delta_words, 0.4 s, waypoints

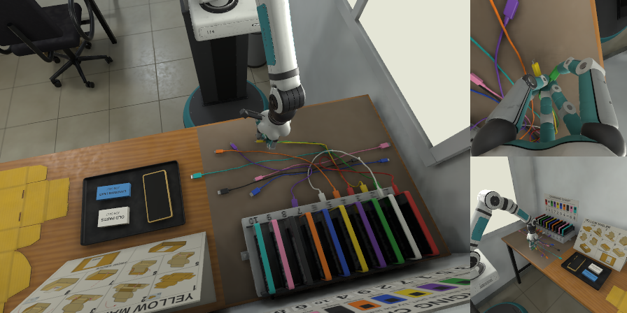R 101 740 386, -7 99 9, 93 3 38, 0, tips 0 -10 148, 35 -12 146, 4 1 149, -6 -1 148, -17 -7 144. Base. Camera 1599, -2 92 39, 100 2 0

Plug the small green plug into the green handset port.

R left 1 down 18 away 1 tipnear 5 tipright 4 open 7t500512494i490504497m489490491r513492492l508504496
